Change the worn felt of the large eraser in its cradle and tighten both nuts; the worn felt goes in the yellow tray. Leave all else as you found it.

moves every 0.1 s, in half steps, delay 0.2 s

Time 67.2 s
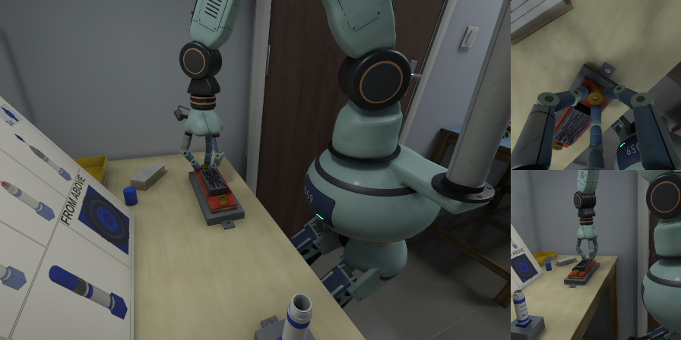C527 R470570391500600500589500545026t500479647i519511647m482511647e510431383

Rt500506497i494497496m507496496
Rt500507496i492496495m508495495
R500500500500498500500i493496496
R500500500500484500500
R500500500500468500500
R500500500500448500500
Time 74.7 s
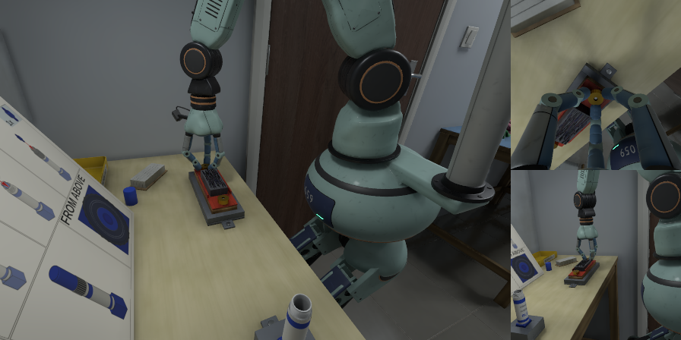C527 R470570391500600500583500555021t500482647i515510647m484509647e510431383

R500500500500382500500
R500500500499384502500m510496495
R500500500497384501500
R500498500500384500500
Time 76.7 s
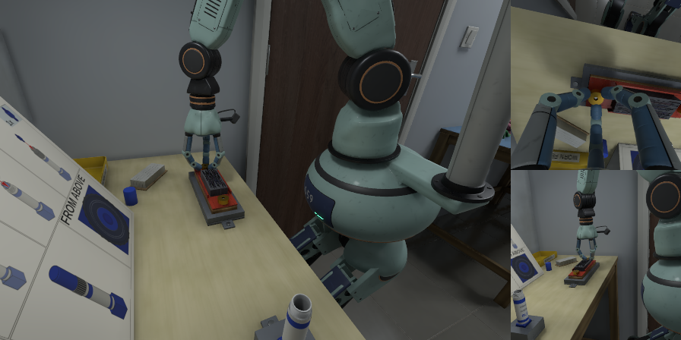C527 R470570391501600500507500400020t500482646i516508646m485509646e510431383

R499500502500390500500i491493495
R500500500500434500500m509495495
R500500500500476500500i491492495
Rt500507497i492492496m509498496
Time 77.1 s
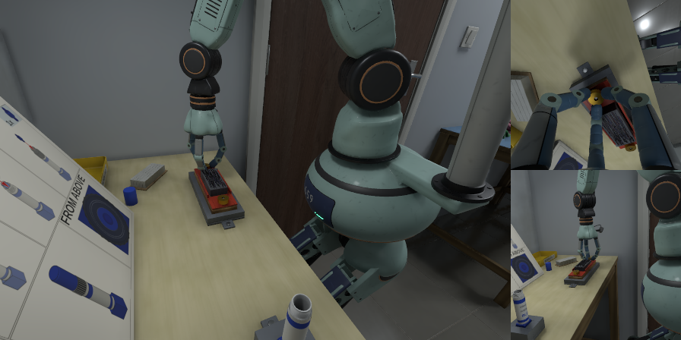C527 R470570391500600500581500442020t500482646i516509646m485510646e510431383

Ri491491495m510498496
Rt500506498i493493497m508498497
Rt500502499i498498499m503499499
R500500500500506500500t500499500i501501500m499500500
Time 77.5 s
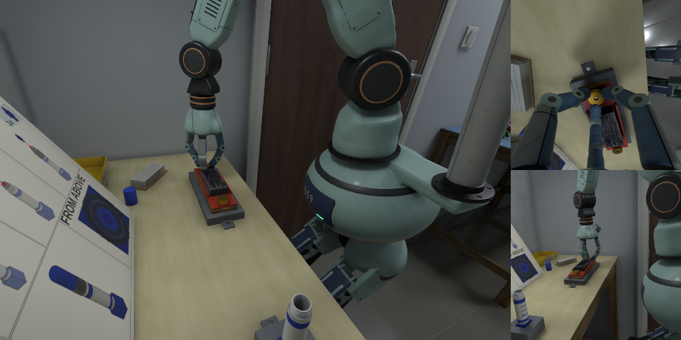C527 R470570391500600500591500459019t500482646i516509646m485508646e510431383

R500498500500522500500t500498500i502501500m498501500
R500494500502542501500
R500492500502572501500
R500492500500600500500
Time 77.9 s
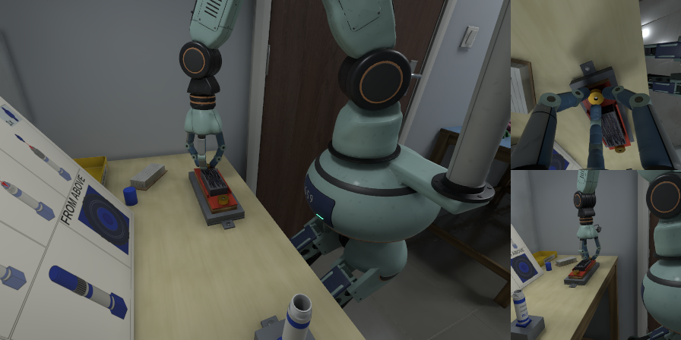C527 R470570391500600500588500452023t500481646i517510647m484509646e510431383

R500496500500612500500t500499500
R500498500501614498500m499501500
R500500500501616498500t500499500
R500500500500614500500m499501501
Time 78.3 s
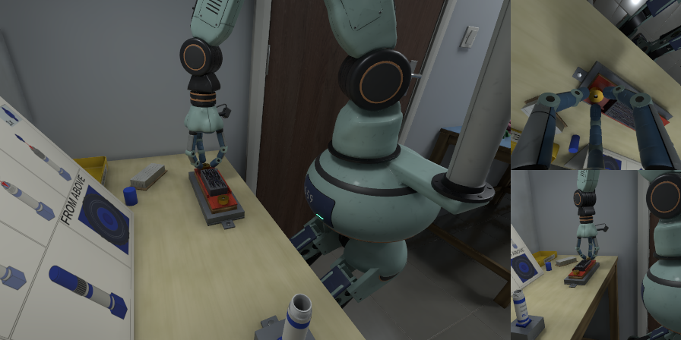C527 R470568391500600500539500408024t500480646i518510647m483509646e512430383

R500500500500614500500i501500500
R500500500500616500500
R500500500500616500500
R500500500500614500500
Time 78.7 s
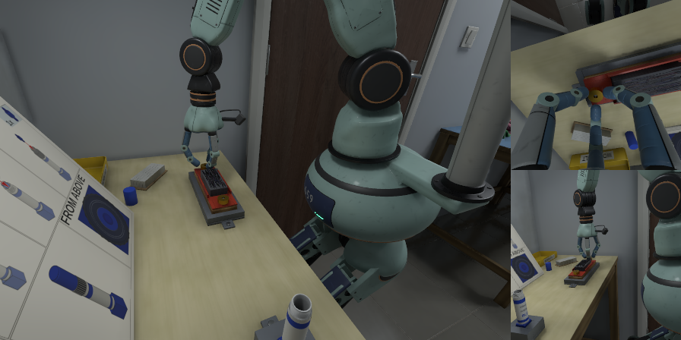C527 R470568391500600500455500411026t500479646i518510647m482510647e512430383

R500500500500616500500
R500500500500614500500
R500500500500616500500
R500500500500612500500
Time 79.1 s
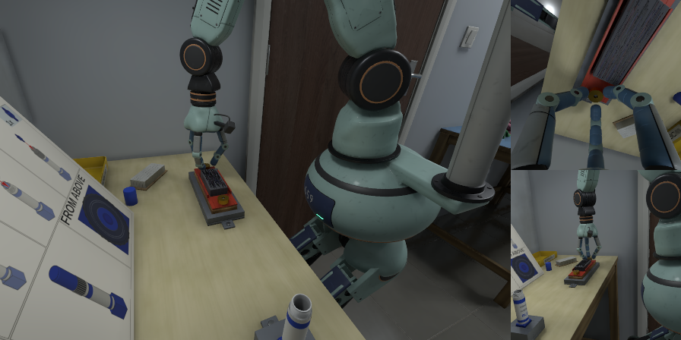C527 R470568391500600500406500466026t500479646i519510647m482510647e512430383

R500500500500614500500
R500500500498614499500
R500500500498614499500
R500500500501614498500
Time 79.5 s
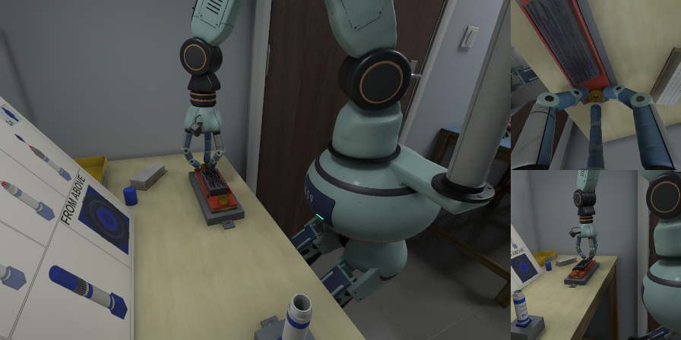C527 R470568391500600500420499559026t500479646i519510647m482510647e512430383

R500500500501614498500
R500500500500614500500
R500500500502614501500
R500502500502614501500
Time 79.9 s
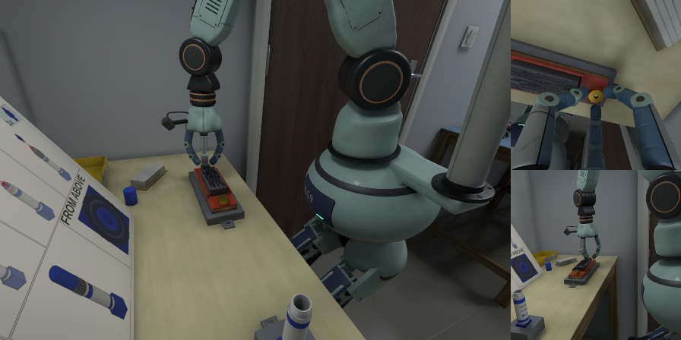C527 R470568391500600500493500600026t500479646i519510647m482510647e512430383

R500508500500612500500
R500512500501604498500
R500508500501566498500
R500504500500524500500
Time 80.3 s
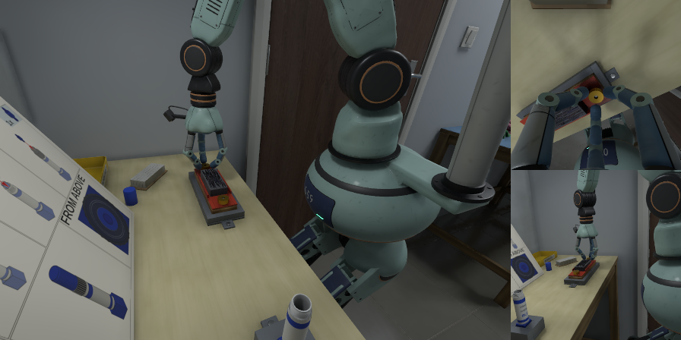C527 R470569391500600500571500571026t500479646i519510647m482510647e511430383

hold
Rm499500500
Rt500504500i495498500m504497500
R500500500500498500500
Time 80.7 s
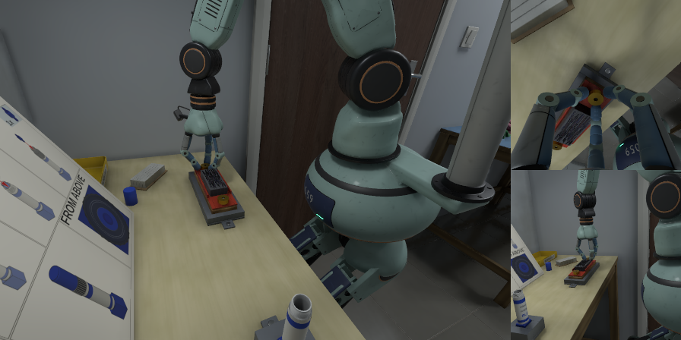C527 R470570391500600500588500547026t500479646i519510647m482511647e510431383

R500500500500494500500t500504500i495498500m504497500
R500500500500486500500t500502499i497498498m503498498
R500500500500472500500t500505497i493496496m508496495
R500500500500436500500t500508496i489493494m512494493
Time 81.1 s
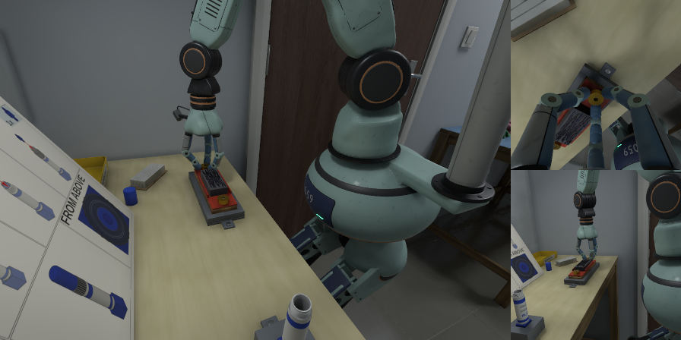C527 R470570391500600500587500550022t500481647i516509647m484509648e510431383

R500500500499402502500i490493494
R500498500499386502500m511495495
R500498500500382500500i491494495
R500500500500384500500
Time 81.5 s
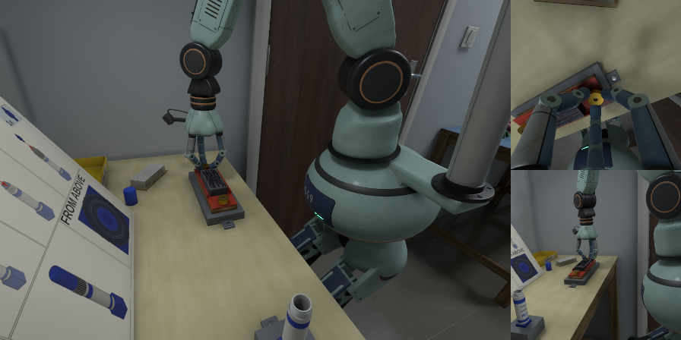C527 R470570391500600500558500582020t500482646i515509646m485508646e510431383

R500500500500382500500
R500498500500382500500
R500498500498386499500
R500500500498386499500
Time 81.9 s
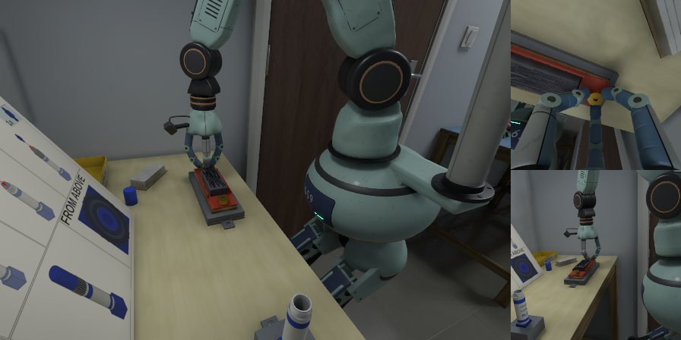C527 R470570391500600501462499593020t500482646i515509646m485508646e510431383

R500500500499384502500
R500498500499386502500
R500498500500382500500i492493495m511496495
R500500500500382500500
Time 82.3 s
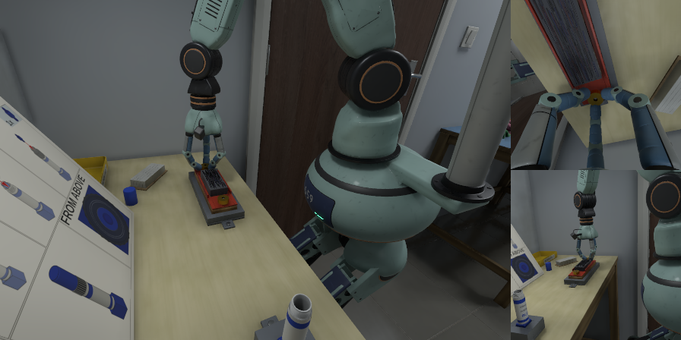C527 R470570391500600500405500532020t500482646i515509646m485508646e510431383

R500500500500382500500
R500498500500384500500
R500498500500382500500
R502500501500386500500
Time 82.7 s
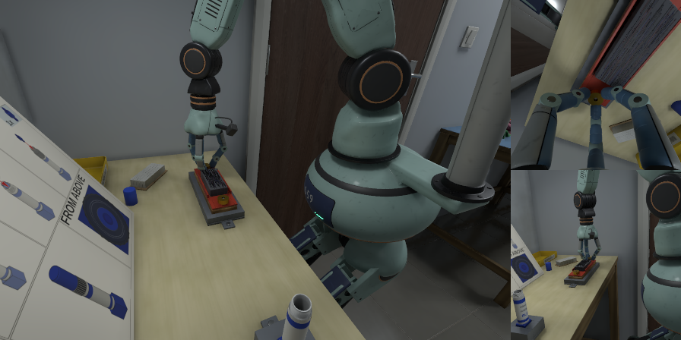C527 R470570391500600500410500457020t500482646i516509646m485509646e510431383

R502500501500384500500i494490495
R500500500500384500500
R500500500499382502500
R500500500499384502500
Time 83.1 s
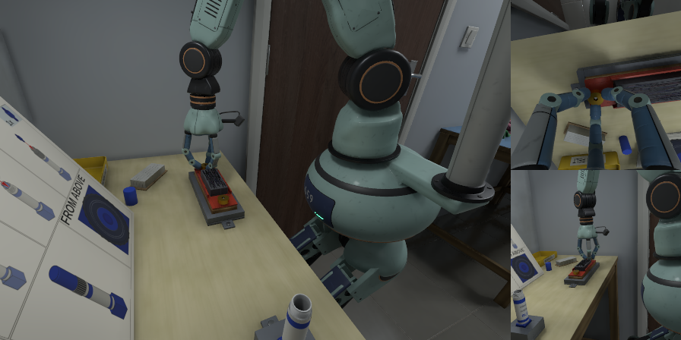C527 R470570391501600500486500401020t500482646i516509646m485508646e510431383

R502498501501384503500
R500498500502384501500
R500500500500392500500
R500500500500432500500
